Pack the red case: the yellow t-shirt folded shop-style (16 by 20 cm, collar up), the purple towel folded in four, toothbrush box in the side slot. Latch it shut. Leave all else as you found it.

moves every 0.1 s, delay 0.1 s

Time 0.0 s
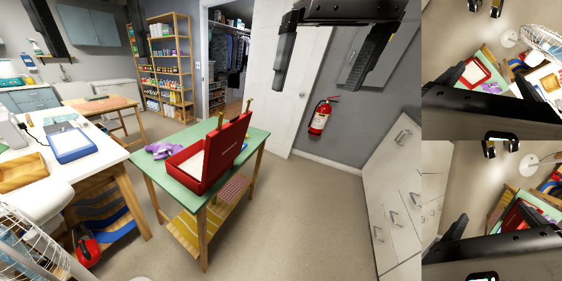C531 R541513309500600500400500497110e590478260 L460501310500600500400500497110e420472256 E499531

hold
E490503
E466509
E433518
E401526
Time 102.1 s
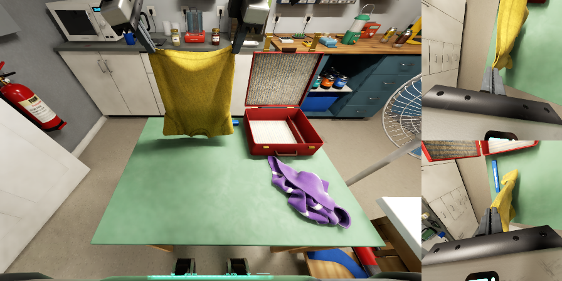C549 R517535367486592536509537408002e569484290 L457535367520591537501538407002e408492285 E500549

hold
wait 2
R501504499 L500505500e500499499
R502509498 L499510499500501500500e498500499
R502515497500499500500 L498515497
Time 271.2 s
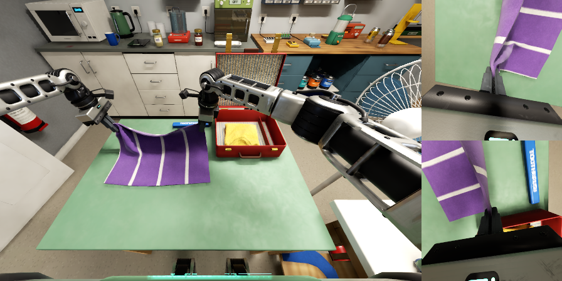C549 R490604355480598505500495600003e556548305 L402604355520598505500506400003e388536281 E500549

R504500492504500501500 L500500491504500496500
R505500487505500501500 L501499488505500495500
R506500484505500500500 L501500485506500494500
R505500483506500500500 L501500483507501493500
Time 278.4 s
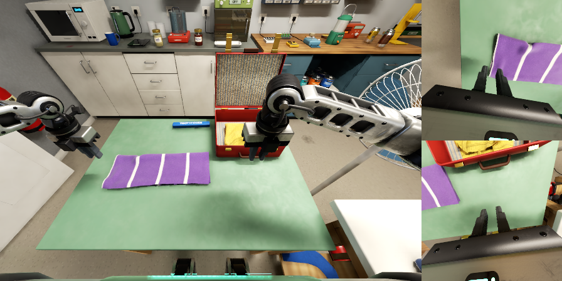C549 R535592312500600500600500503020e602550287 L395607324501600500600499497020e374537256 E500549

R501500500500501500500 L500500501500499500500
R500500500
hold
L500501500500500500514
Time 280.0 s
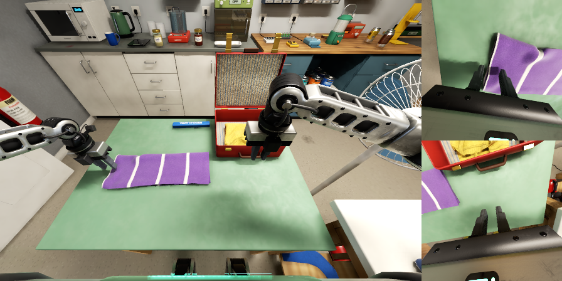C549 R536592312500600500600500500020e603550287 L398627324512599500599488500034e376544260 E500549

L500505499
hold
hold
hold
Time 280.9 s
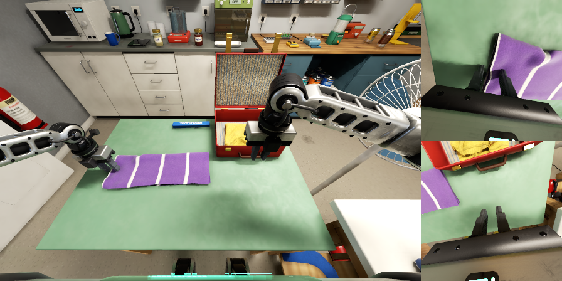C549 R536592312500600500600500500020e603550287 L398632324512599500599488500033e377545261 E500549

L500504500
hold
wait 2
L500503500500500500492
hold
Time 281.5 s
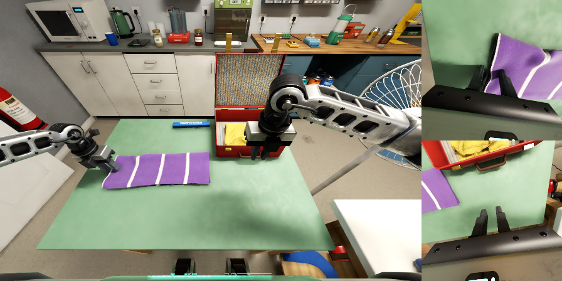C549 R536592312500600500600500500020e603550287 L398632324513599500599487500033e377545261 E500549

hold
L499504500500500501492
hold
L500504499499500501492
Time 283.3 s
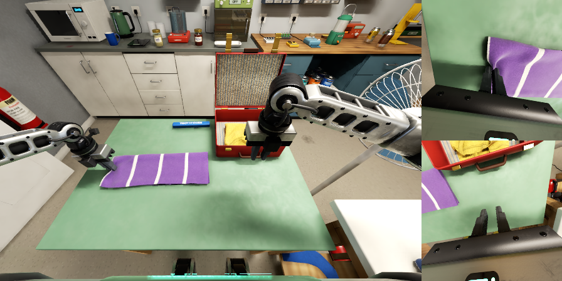C549 R536592312500600500600500500020e603550287 L399630324514599500599486500004e377545260 E500549

L502488500500500498500
L502486500500500497500
L502487501500500497500
L503489500499500497500
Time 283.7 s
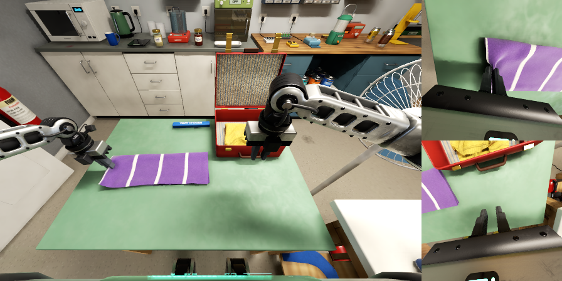C549 R536592312500600500600500500020e603550287 L400624324518598500598482500004e375543259 E500549

L502491500499500497500
L501494500
L500497500
hold
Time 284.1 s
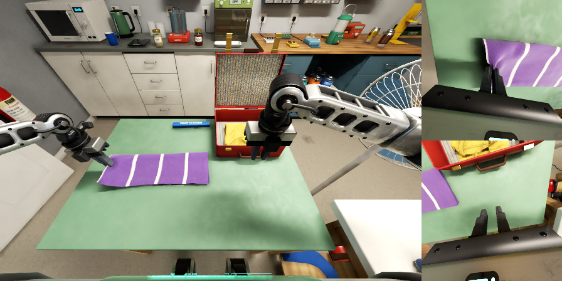C549 R536592312500600500600500500020e603550287 L400621324520598499598480500004e375542258 E500549

hold
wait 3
R501500500500503500500 L501495501
R502500501500506500500 L502490501501500499500
R504500501500509500500 L503484501501500498500
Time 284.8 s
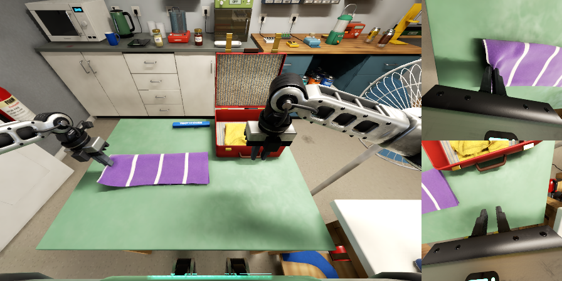C549 R537592312500600500600500497020e603550286 L401620324520598499598480500004e375542258 E500549

R505501501500512500500 L505480501
R505501501500515500500 L509477501500500498500
R505500501500516500500 L511475501500500498500
R505500501500515500500 L513475501
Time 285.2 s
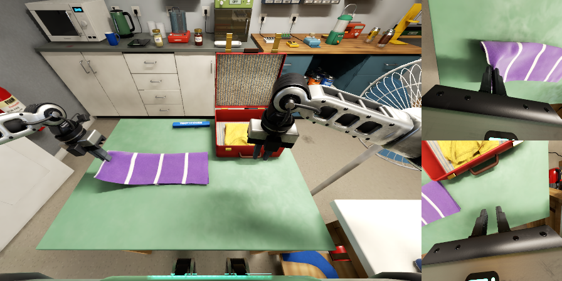C549 R539592313500600500597500477020e605550285 L404611324523597500597477500004e374539256 E500549

R505500501500514500500 L516476502500500500500
R504500502500513500500 L521476502500500501500
R504500501500513500500 L525476501500500502500
R504500501500512500500 L528478501500500503500
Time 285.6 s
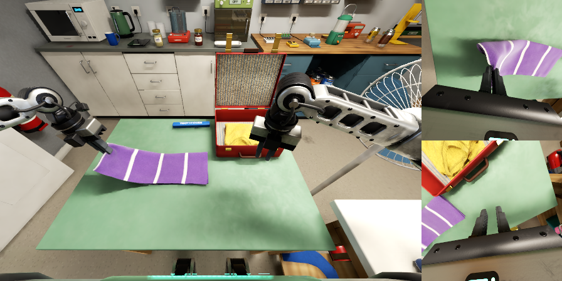C549 R540592313500600500591500460020e605550284 L410601325522597501597478500004e374538257 E500549

R504500501500512500500 L530480501500500503500
R504500501500512500500 L531484501500500504500e507497517
R504500501500511500500 L531488501500500506500e510495522
R504500501500511500500 L531490501499500507500e511497523
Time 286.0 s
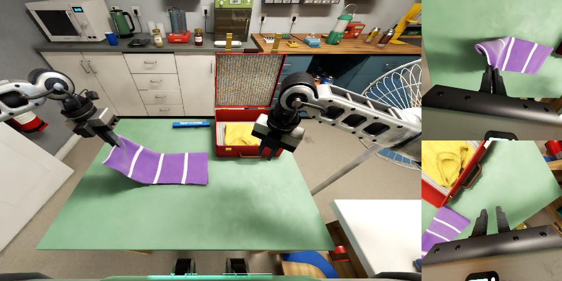C549 R542592314500600500582500443020e607550283 L423593325517599501599483500004e377537263 E500549

R504500501500511500500 L532490501500500507500
R504500501500511500500 L533492501500500507500
R504500500500512500500 L533494501500500507500
R504500501500511500500 L534498501500500507500
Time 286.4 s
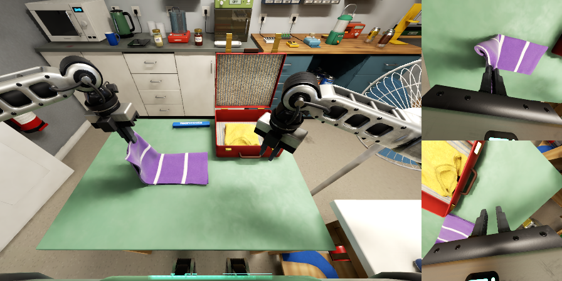C549 R544593314500600500569500428020e608551282 L439588326505600501600495500004e385536278 E500549

R504500501500511500500 L533500501500500507500
R505500501500511500500 L533503501500500507500
R505500501500511500500 L533506501500500507500
R504500501500511500500 L533508501500500507500
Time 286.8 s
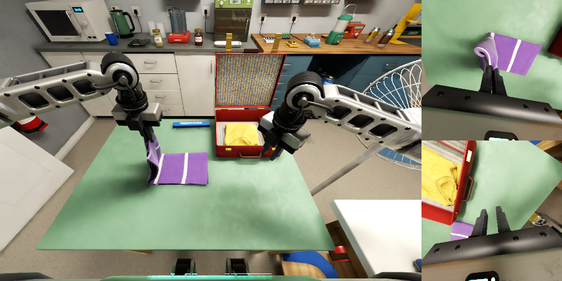C549 R546592314500600500556500417020e609551280 L454589326494600500600506500004e397537290 E500549

R503500501500510500500 L533509501500500507500
R502500500500508500500 L531511500500500506500
R501500500500506500500 L530512501500500505500
L529516501500500505500
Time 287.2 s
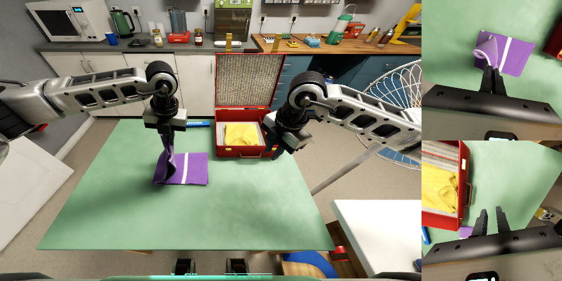C549 R547593315500600500545500411020e609551280 L467592327485599500599515500004e409538298 E500549

L528519501500500505500
L527522500500500505500
L525524501501500505500
L522525501501500505500
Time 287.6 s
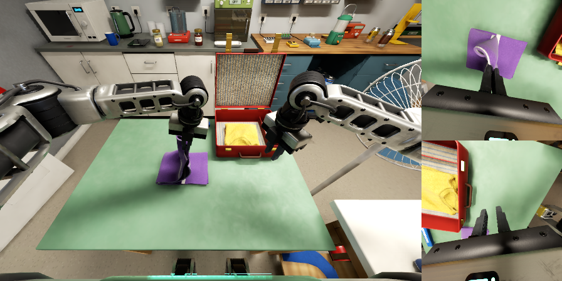C549 R547593315500600500542500409020e609551280 L481602327476597500597524501004e427543304 E500549

L520527501500500504500
L518529501500500504500
L515530501500501503500
L511529501501501502500
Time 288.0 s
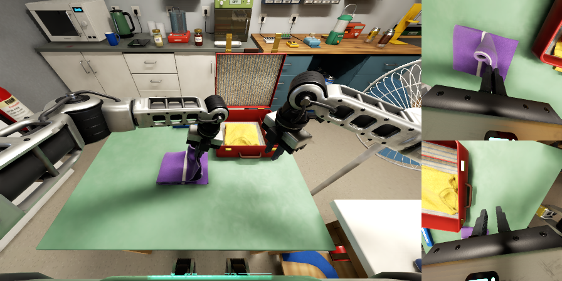C549 R547592315500600500543500410020e609551280 L488613327471596500596529501004e437548305 E500549

L507527500
L505521501
L503515501
L501508500
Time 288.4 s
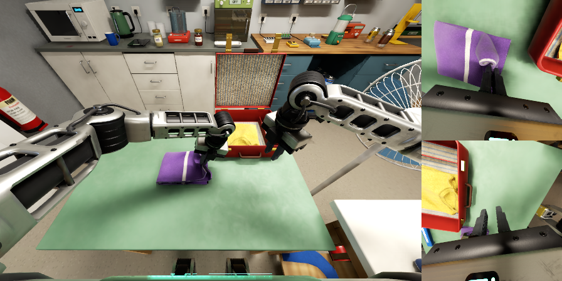C549 R547592315500600500543500410020e609551280 L492625328469595501595531500004e444554303 E500549

hold
hold
L500500500500500500518
hold
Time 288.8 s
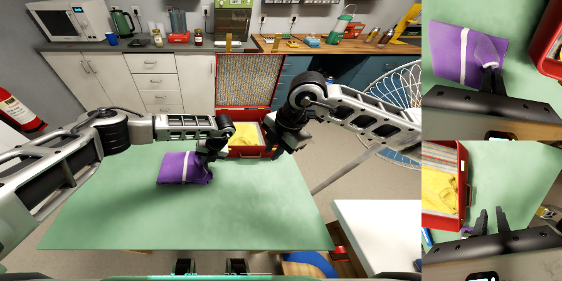C549 R547593315500600500543500410020e609551280 L492626328469595501595531500016e444555303 E500549

hold
hold
L500500500
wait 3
L504501501499499498500
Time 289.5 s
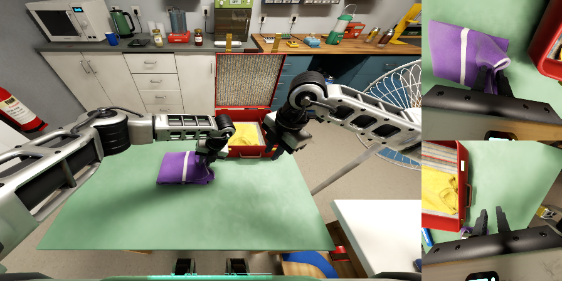C549 R547592315500600500543500410020e609551280 L492626328469595501595531500022e444555303 E500549

L509501501499499496500
L515501502499500493500
L519500502500500491500
L521499502500500490500
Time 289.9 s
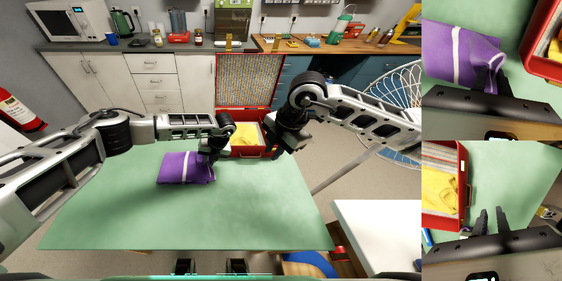C549 R547592315500600500543500410020e609551280 L497627329477597499597523500022e445555303 E500549

L520495502500500489500
L514488500500500492500
L507482498500500495500
L504477497500500496500
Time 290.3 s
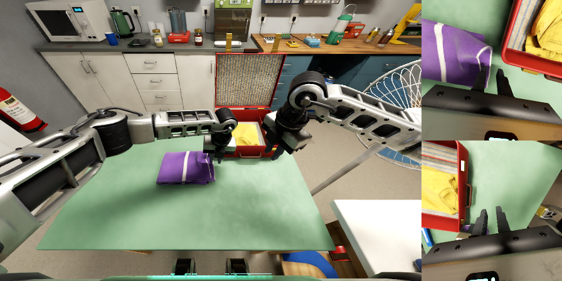C549 R547592315500600500543500410020e609551280 L505622329491600500600509500022e444554303 E500549

L502476497500500496500
L499478496500498497500
L497481496500496498500
L493482496500494498500
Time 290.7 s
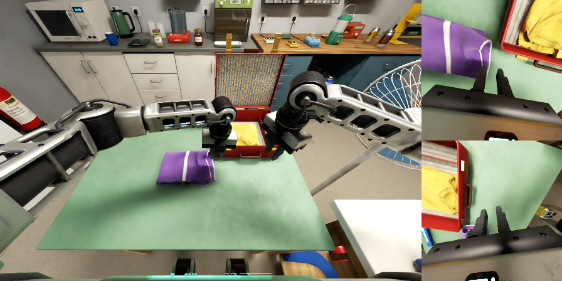C549 R547592315500600500543500410020e609551280 L505612327495600500600505504022e439551304 E500549

L489484495500494498500
L485485494500495498500
L482486494500495499500
L481487494500495499500
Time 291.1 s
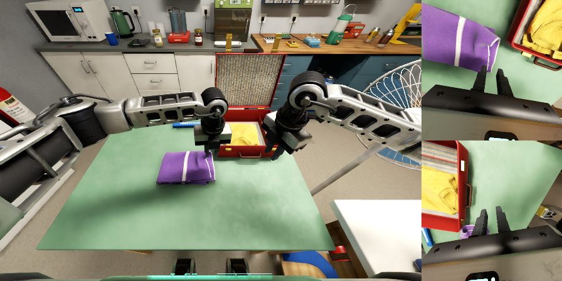C549 R547593315500600500543500410020e609551280 L499606325498600500599502511022e433549304 E500549

L482490495499495499500
L485493496499496499500
L489495497
L494498498500499500500
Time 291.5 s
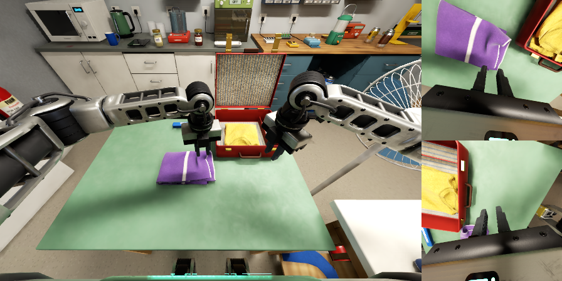C549 R547592315500600500543500410020e609551280 L492601323500600499598500518022e423547302 E500549

L498500499
hold
hold
R498501499500500500526 L494500499500497500524
R495501499500501501500 L487500497500494500500
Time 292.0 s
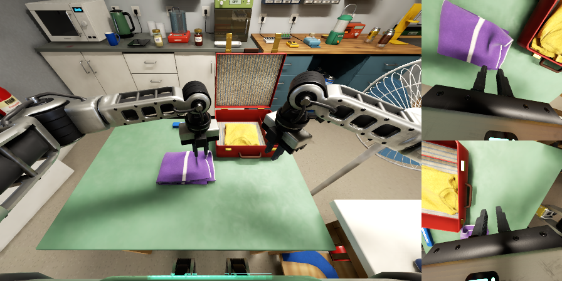C549 R547593315500600500543500410021e609551280 L491601322500600499598500519022e421547301 E500549

R492501498500502501500 L480500496500491500500
R490501497501502501500 L474500495499488500500
R487503497501502501500 L471500493499486499500
R484504497501502501500 L469500493499485499500e470497485
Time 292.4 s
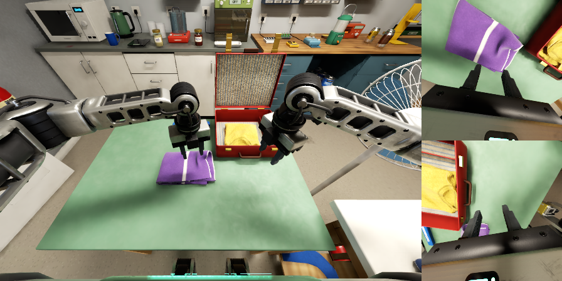C549 R544593314498600501540502408046e607552281 L481601320500600499594500534046e411548297 E500549

R483505497501503501500 L470500493499484500500
R482505497500503502500 L473500493499484500500
R481506497500502502500 L475500493499484500500
R480507497501502501500 L477500494499484500500
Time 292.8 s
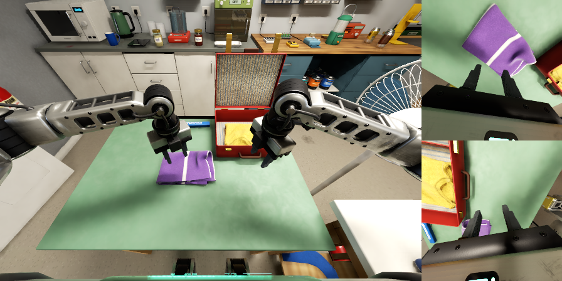C549 R537595312497600502537503407046e604554284 L470601318502600498585500553046e402547292 E500549

R479507497501502501500 L481500494500484500500
R478507498501503502500 L484500494500484500500
R478507498501503502500 L488500494499484500500
R477508498501502502500 L491501494499484499500
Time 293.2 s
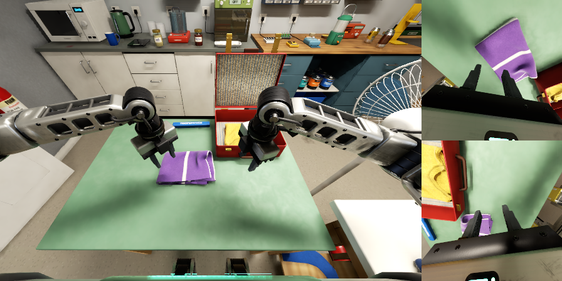C549 R526599311494600504533505406046e596559288 L460601314502600498567500574046e393547284 E500549

R473508499502503502500 L494502495501484498500
R470508499503503502500 L497503495503485497500
R465509499503503502500 L499506495504485497500
R462511499503503502500e469507511 L498508495505485497500
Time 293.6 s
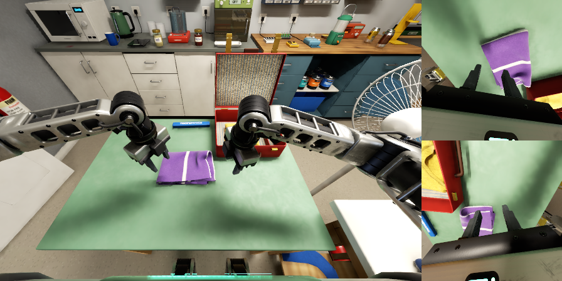C549 R514602311492599507529509405046e585563292 L458602312506600502547496588046e389548280 E500549

R461512499503503502500 L498511495505486496500
R462512499504503502500 L499513496504486496500
R466515499504503502500 L499516497504485496500
R473517500503503502500 L500518497504485496500
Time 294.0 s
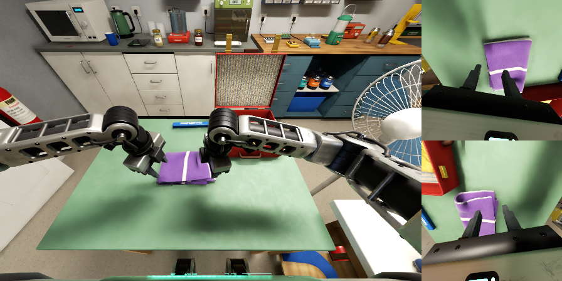C549 R497608310490599512524514404046e572567295 L458608310510599511525487596046e386551274 E500549

R483519500502503502500 L500519498504487497500
R491522501502502502500 L500522500503491497500
R497526501502501501500 L500526502502495498500e501508497
R499528502 L500529502e503508500
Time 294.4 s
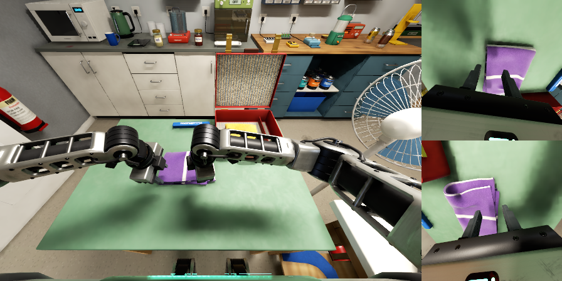C549 R490616310488598516520518404046e568571294 L458616310512598517508482598046e385554271 E500549

R501526502 L500525502
R501519501 L500519501
R500510501 L499510500
hold
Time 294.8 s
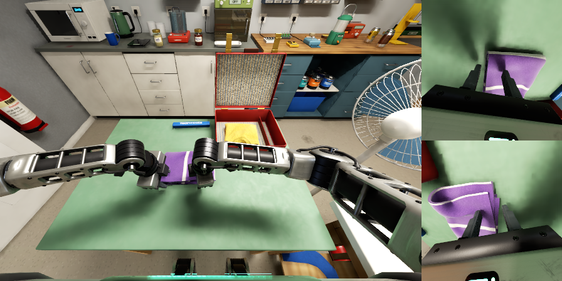C549 R490627311488598517519519404046e568575291 L457627310513598518507481598046e386557271 E500549

L500500500
hold
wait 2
R500502500 L500502500
R500506500 L500505501
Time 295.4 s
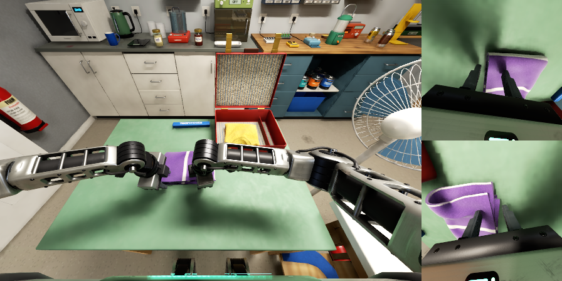C549 R490627311488598517519519404046e568575291 L457627311513597518507481598046e387558271 E500549

R500508500 L500508502
R500508500 L501508502500500501500
R500509500 L501508502
R500510499 L500509502
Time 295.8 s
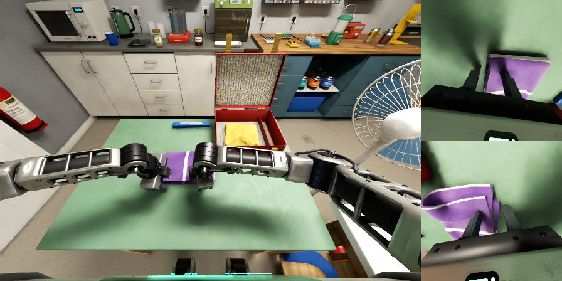C549 R490631311488598517519519404046e568576290 L458631311512598518507481598046e388559272 E500549

L500508502
R500506499 L500506501
R500505498 L499505501
R500504498 L499503501
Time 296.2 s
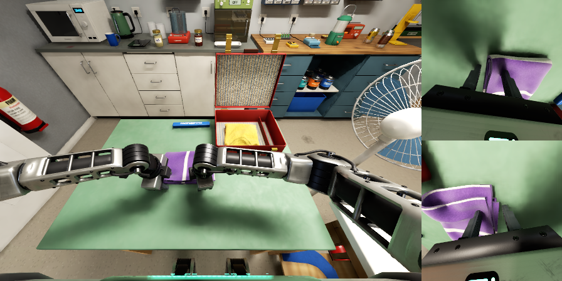C549 R490631312488598518519520404046e568576290 L458631312512598518507481598046e388560272 E500549

hold
hold
R500504499498500500492 L499503501500500500492
hold
R501503498498500499492 L499503500499499500492
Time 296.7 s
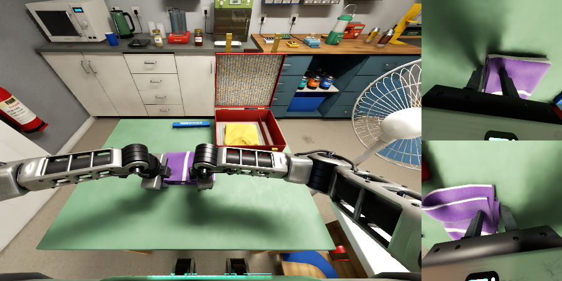C549 R490631312487598517519520404038e568576290 L458631312512597519507480598038e388559272 E500549

R501504498
R501505498499500500492 L499503498499500500492
R501504498
R501505498498500499492 L499504499499500501492
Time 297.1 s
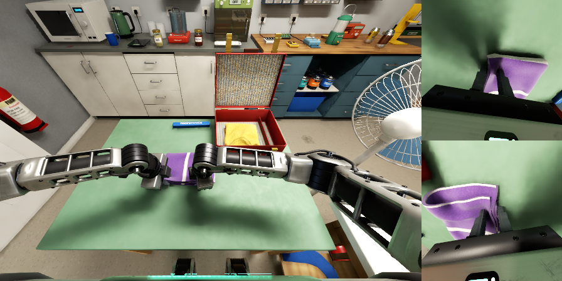C549 R490630311487598518519520404025e568576290 L458630312512597519507480598024e388559272 E500549

hold
R502505499499500499492 L498505499499500500492
hold
R502505499499500499494 L498505498498500501495
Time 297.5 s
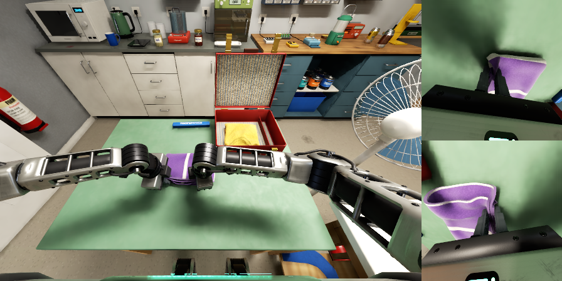C549 R489630311487598518519520404014e568576291 L458630312513597520507479598013e388559272 E500549

hold
R503505499498500499496 L497505498499500501496
hold
L497505498499500501496
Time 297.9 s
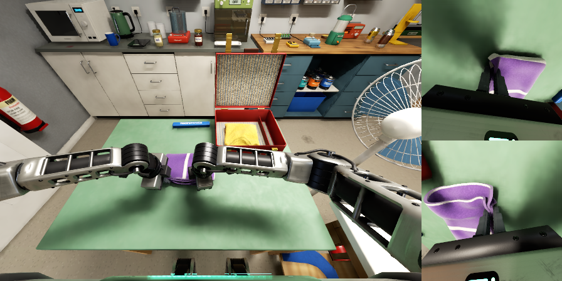C549 R489630311487598517520519404009e568576291 L458630312513597519507480598009e388559272 E500549

R503505499
R503505499499501499497
R503505499499501499497
R503505499499500499497
hold
R503505499499500499497
R503504499 L497503499498499501500
R503501500498501498500 L497499499
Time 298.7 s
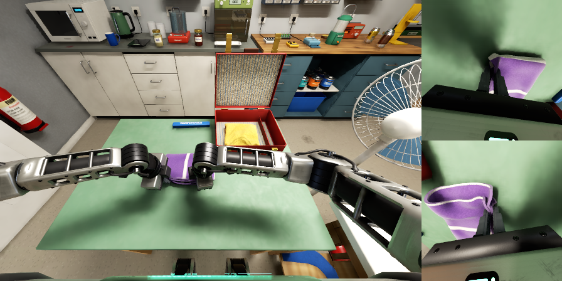C549 R489629311487598518520520404008e568576290 L458630312513597519507480598009e388559272 E500549

R503496501 L497495500
R503491503499500499497 L497490502499500501500
R503486504499500499500 L497484504499500501500
R503484505 L497481505
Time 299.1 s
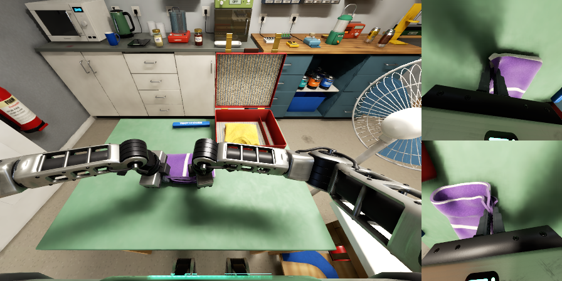C549 R490625312488598516519518404007e568574292 L458625312512598517507482598009e387558272 E500549

R503483506 L496481506
R503482508 L496481508
R503482508501501498500 L497481508
R503482509 L497481509
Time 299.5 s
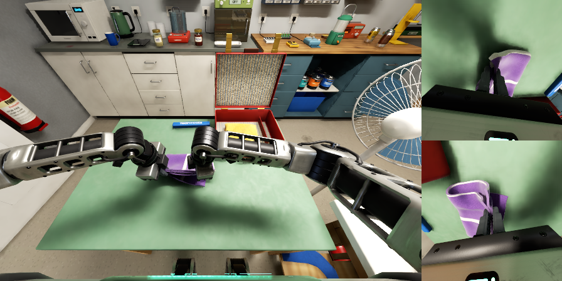C549 R490618314488598516519518404007e568572293 L458618315512598517507482598009e387555273 E500549

R503482510 L497481510
R503483510 L497481510501499501500
R503483510 L497482510
R503485510501500499500 L497484510e500490505
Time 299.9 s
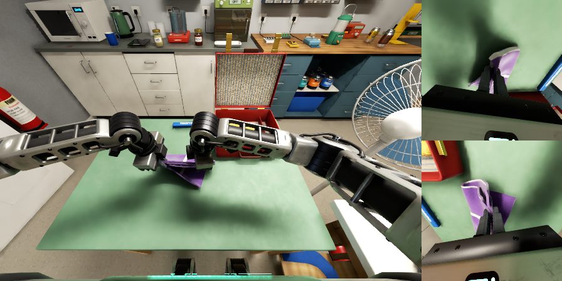C549 R490610318488598516519518404007e567568296 L458610319512598518506482598009e387553275 E500549

R503487509 L497487509501500501500
R503491507 L497490508
R503494505 L497493505
hold
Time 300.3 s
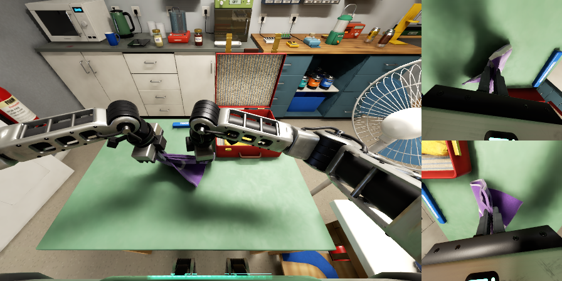C549 R490605322488598517519519404007e566565298 L458605322512598518506481598009e388550277 E500549

L497499501
hold
hold
hold
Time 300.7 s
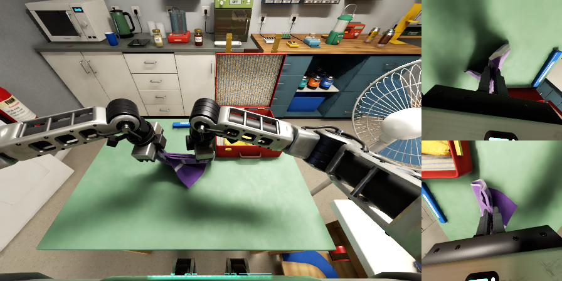C549 R490605322488598517519519404007e566565298 L458605322512598518506481598009e388550277 E500549

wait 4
R503504499 L497502499
R503507497 L497506497
R502511495 L497510495
R502514493501500499500 L497513494501500501500
